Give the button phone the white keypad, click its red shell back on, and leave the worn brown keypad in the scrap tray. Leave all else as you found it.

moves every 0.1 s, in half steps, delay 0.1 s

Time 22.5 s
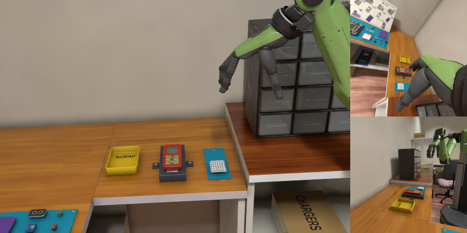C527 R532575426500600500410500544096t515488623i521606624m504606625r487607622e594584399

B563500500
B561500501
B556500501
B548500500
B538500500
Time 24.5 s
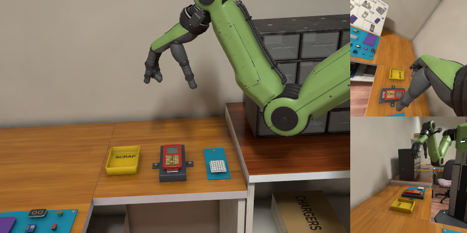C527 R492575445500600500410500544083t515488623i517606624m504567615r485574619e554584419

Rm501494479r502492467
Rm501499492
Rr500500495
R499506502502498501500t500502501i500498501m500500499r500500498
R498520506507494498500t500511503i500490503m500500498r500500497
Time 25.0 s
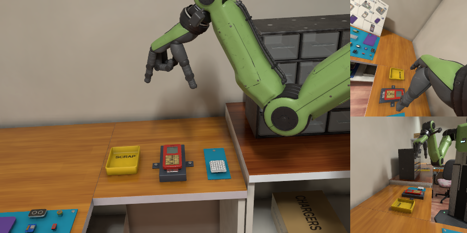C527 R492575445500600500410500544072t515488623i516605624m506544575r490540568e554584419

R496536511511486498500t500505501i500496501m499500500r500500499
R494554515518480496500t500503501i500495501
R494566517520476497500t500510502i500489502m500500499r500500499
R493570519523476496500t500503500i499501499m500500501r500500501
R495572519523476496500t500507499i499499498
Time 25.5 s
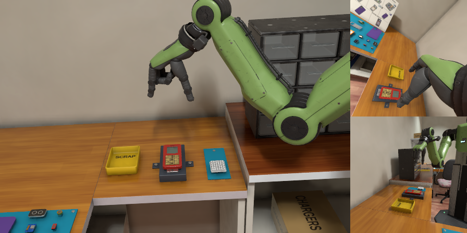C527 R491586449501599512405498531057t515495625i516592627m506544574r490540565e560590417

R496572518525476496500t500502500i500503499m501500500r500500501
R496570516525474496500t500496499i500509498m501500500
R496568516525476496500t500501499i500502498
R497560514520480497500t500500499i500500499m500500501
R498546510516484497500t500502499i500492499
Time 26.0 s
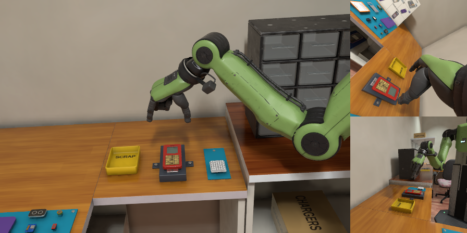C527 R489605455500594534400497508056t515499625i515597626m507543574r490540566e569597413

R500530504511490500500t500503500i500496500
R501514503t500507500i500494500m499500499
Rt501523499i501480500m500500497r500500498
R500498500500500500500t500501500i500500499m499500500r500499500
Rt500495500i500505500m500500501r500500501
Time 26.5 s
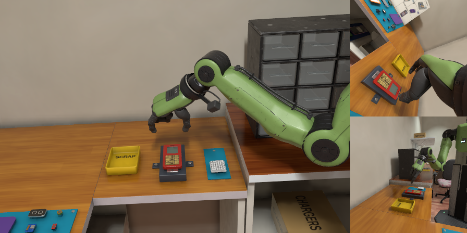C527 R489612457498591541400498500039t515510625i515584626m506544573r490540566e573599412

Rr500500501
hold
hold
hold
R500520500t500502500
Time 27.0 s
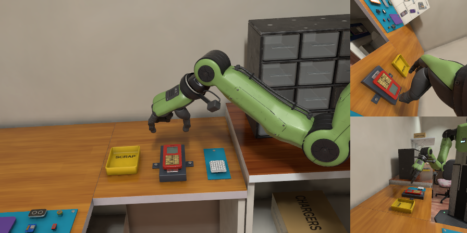C527 R489612457498591541400498499046t515505625i515589626m506544574r490540566e573599412

R500540500t500509500i500493500m500500499r500500499
R503554499t500503500i500498500m500500499r500501500
R504556501t500514499i500487499m500500498r500500498
R504560501t500497500i500501500m500500501r500500501
R502558501m500500501
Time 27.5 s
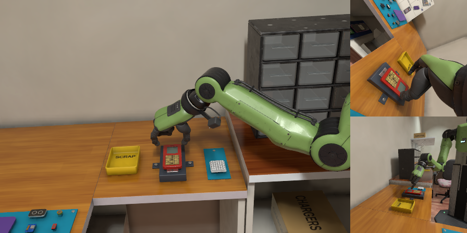C527 R490622457498591541400498500037t515511625i515584626m506544573r490541565e576601410

R501546498r500500501
R501532498
R501516498
R500506500
hold
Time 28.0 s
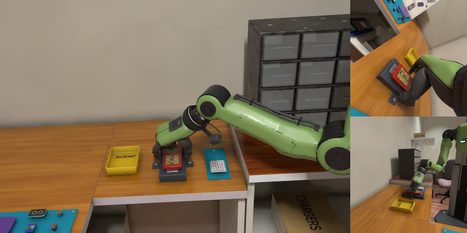C527 R490633457498591541400498500042t515507625i515586626m506544574r490540566e579603409

Rt500504500i500498500
Ri500497500
hold
Rt500504500i500497500
Ri500497500
Rt500503500i500496500
Rt500503500i500495500
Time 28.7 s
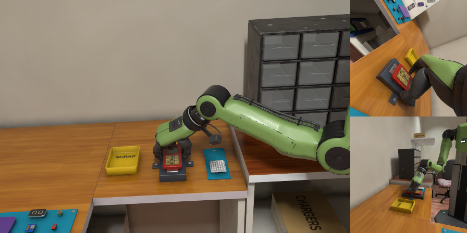C527 R490633457498591541400498500035t515513625i515581626m506544574r490540566e579603409

Rt500504500i500495500
Ri500499500
Rt500501500i500498500
Rt501515497i501484497m500500499r500500499
Rt502531492i503469491m500500497r500500497
Rt504541486i505458485
Rm500500497r500500497
Rm500500497r500500497
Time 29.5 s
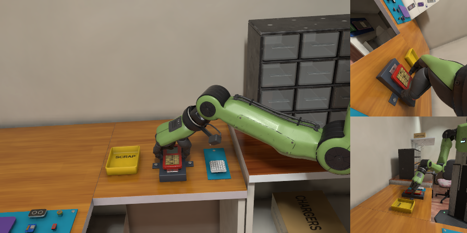C527 R490633457498591542400498500031t515515625i516579626m506544571r490540563e579602409

Rm500500497
Rm500500497r500500497
R500500496
R500494496m500500497r500501497
R500486496
R500478496m500500497r500501498
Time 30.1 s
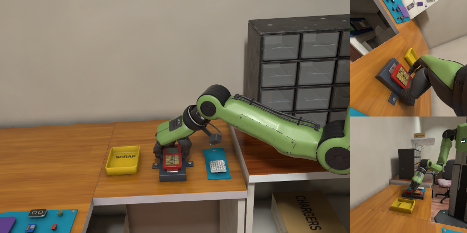C527 R490633457498591542400498500030t516516625i517579626m506544567r490541559e579603409

R500472496
R497470497m500501498r500501498
R498468495
R499478497
Rt507538487r500501500
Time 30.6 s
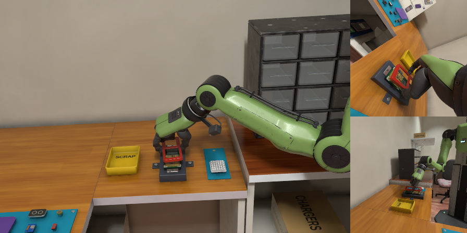C527 R490626457498591541400498500027t514518624i519576626m506545563r490542556e578602410

hold
hold
R501500520500504500500t506535489i501464487
R504500546503510499500t504527493i499472492
R505502572503516499500t504522495i496476494
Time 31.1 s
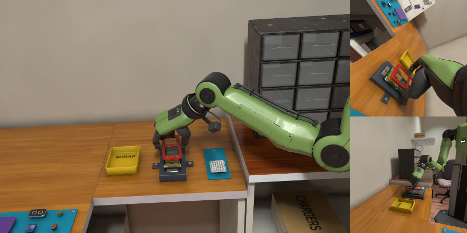C527 R490625458499591542400498501027t516518624i521576626m506545563r490543556e577601411

R507504590502520501500t505519496i493480495
R507502601502522501500t504516497i499483496
R507502601503522499500t501515497i502486497
R508510599500522500500t498513498i502487498
R508522588500520500500t498512498i502488498
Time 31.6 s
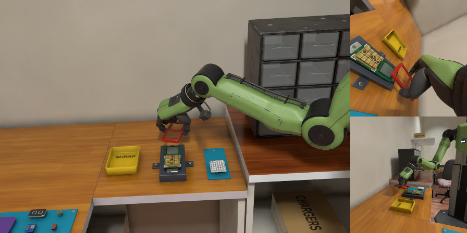C527 R492626482507590543402499519028t520517624i514576625m506545563r490543556e576596426

R506538558500512500500t498511498
R504550525499504502500i502489498
R502546505t499511499
R503532499t499508499i501492499
R501516498500500500500t500503500i500497500
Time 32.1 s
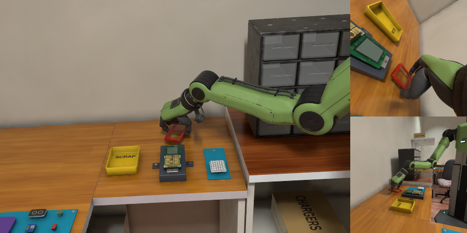C527 R494636495511591541404499528029t517516624i515576625m506545563r490543556e574592432

Rt501500500i499501500
Rt501498500i500502500
Rt501497500i500503500
Rt501496500i500504500
Rt499495500i500504500m500499505r500498504
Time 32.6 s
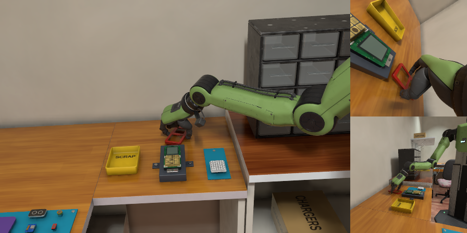C527 R494638494511591541404499528033t517514624i515579625m506545563r490543556e574592431

Rt498497500m500498507r500499505
Rm500498507r500499505
Rm500500506r500499506
Rt499500500m500501504
Rm500501503r500499504
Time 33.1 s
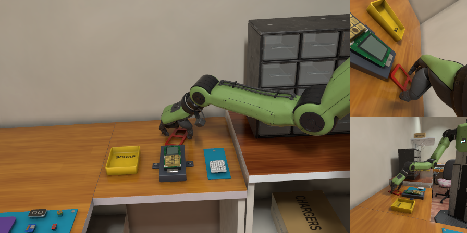C527 R494638494511591541404499528038t516510624i515583625m506543571r490541562e574592431

hold
hold
R500480500t500501500
R500458496i500499500
R498444478502496501500t500504500i500496500m500500499r500500499
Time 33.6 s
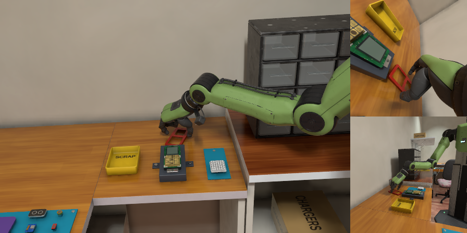C527 R494635494511591541404499528038t515510624i515583625m506544574r490540566e574592432

R498444454503492499500t500502500i500499500m500500501r500499500
R498464427500486500500t500504500i500496500m500500499r500500499
R494488408498482499500t499500500i500501500m500500501r500500501
R494500402496482500500
R492500401494482500500t500499500
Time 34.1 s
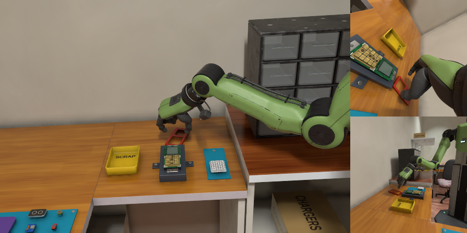C527 R492626477506591542401498517033t515513624i515580625m506544574r490540566e577596425

R493500399494482500500
R493502404493482502500
R494512419494484500500
R495522438496488500500
R497526467
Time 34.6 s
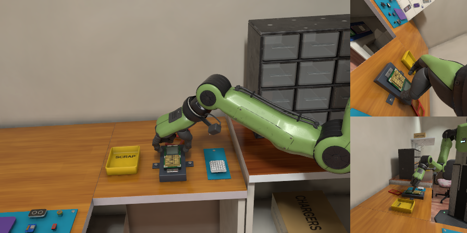C527 R490627453499593538400498501035t515513624i515581625m506544575r490540566e578602409

R500526489498498499500
R499516497
hold
hold
Rt500504500i500496500
Rt500505500i500495500
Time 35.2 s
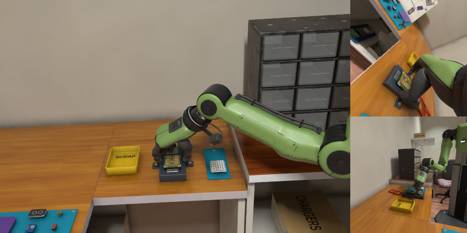C527 R490632451498593537400498500035t515513624i515581625m506544575r490540566e579603406

Rt500505500i500495500
Rt500504500i500495500
Rt500504500i500495500
Rt500504500
Rt500504500i500496500
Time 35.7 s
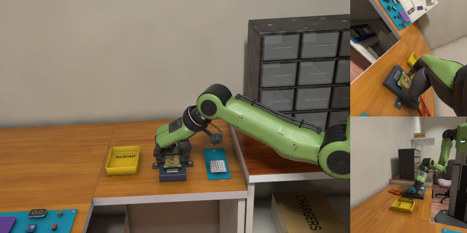C527 R490632451498593537400498500026t515518624i515575625m506544575r490540566e579603406

Rt500504500i500495500
Rt500499500
Rt500501500i500499500
Rt500504499i500497499m500500498r500500499
Rm500500497r500500497
Ri500496499m500500497
Rm500500497r500500497
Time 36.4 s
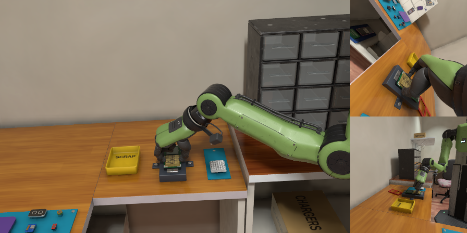C527 R490631451498593537400498500020t515522624i515571625m506544573r490540565e579603406

hold
Rm500500498r500501498
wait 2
R500500500501500503500
R502500501502500505500
R502498501502500505500
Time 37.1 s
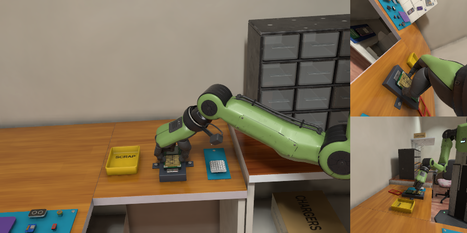C527 R490631451497593537400497500019t515523624i515570625m506544569r490541561e579603406

R502498501502500505500
R502500501504500508500
R502500501504500508500
R503498499504500508500i501497500
R501500498504500508500
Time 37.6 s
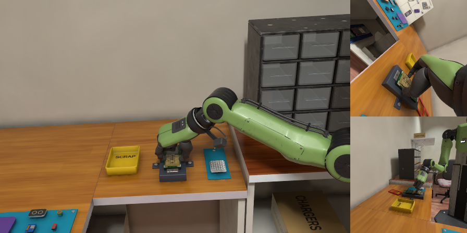C527 R490631451492592540400492500019t515523624i515570625m506544569r490541561e582604404

R498500499
R498500499501500503500
R496500500
R496500500
R496498500
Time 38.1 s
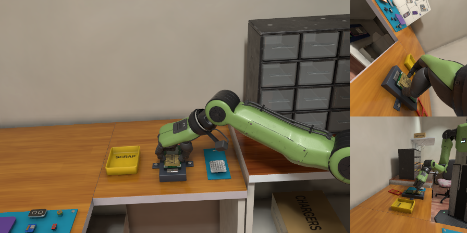C527 R490631451489590541401488500019t515523624i515570625m506544569r490541561e584605403

R496494499498500499500
R498490499497500497500
R497486501496500492500
R495480502495500490500
R493478502494500487500
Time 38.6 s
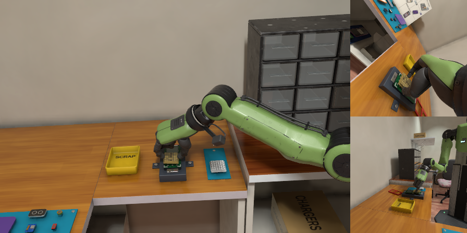C527 R489628451492592539400492500019t515523624i515570625m506543569r490541561e581604404

R494484500
hold
hold
R500500500500500500500
R496500500
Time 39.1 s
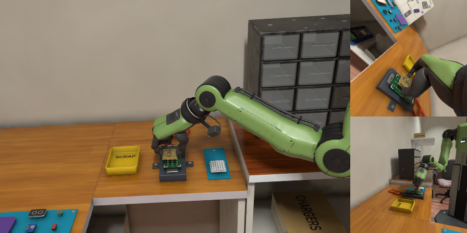C527 R488626451496593537400496500019t515523624i515570625m506544569r490541561e577602406

R476500508498500499500
R453502517497500497500
R424502525497500497500
R405504531496500499500
R400504533496500499500
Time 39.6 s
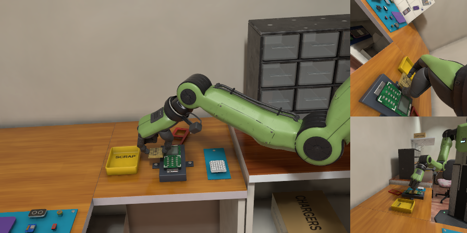C527 R476626455498594535400498500019t515523624i515570625m506543569r490541561e568597410

R405502533496500499500
R423500524496500499500
R441500516
R465502508t502503500
hold
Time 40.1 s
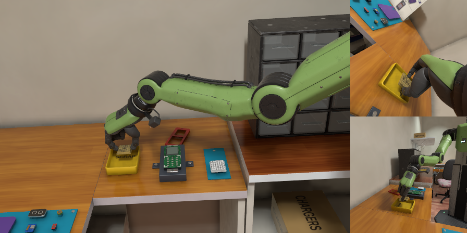C527 R456627462500595532400500500019t515523624i515570625m506543569r490541561e548578420

R501500498500500500500
R501498498
Rt499503500i500496500
hold
R500500500
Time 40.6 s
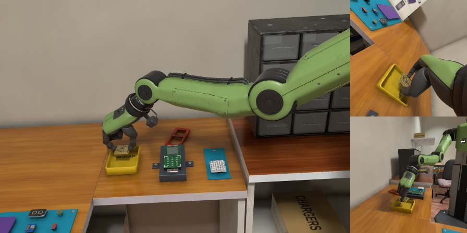C527 R455627462500595532400500500019t517523624i515570625m506543569r490541561e546576420

Rt500505499i500495499
hold
R501516498
R501534498502498501500
R501540498
